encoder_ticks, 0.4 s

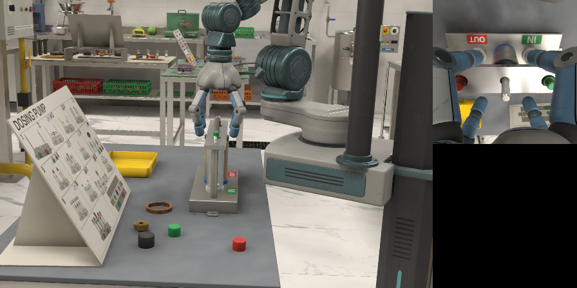R joints 17 -87 -16 142 0 54 -4, 292 158 170, 0 1 -100, 28 96 1, 91, tips 0 -55 157, 55 0 157, 0 55 157, -55 0 157. Torso joints 593. Base. Camera -407 1343 463, 49 -84 -24, -86 -51 3
2239,1060,1862,3658,2044,2664,2006,91,0,-55,157,55,0,157,0,55,157,-55,0,157,593,0,0,2048

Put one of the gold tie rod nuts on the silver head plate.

2240,1060,1839,3627,2042,2718,2007,64,0,-40,157,41,0,157,0,41,157,-41,0,157,594,0,0,2048
